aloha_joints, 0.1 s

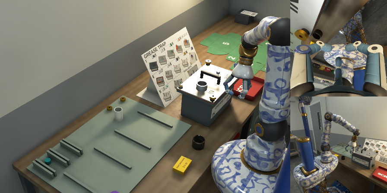R joints 29 6 -23 121 10 70 112, 265 -193 205, -7 30 -95, -98 -19 1, 38, tips 0 -26 132, 23 13 133, -24 13 133. Torso joints 576. Base. Camera -135 978 1057, 50 -64 -59, -79 -61 -1
[0.501, 0.100, -0.397, 2.118, 0.181, 1.224, 1.962, 0.26, 0.000, -0.026, 0.132, 0.023, 0.013, 0.133, -0.024, 0.013, 0.133, 0.576, 0.000, 0.000, 0.000]

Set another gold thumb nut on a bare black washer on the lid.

[0.564, 0.039, -0.244, 2.104, 0.090, 1.147, 2.021, 0.27, 0.000, -0.027, 0.132, 0.024, 0.014, 0.132, -0.023, 0.013, 0.133, 0.576, 0.000, 0.000, 0.000]
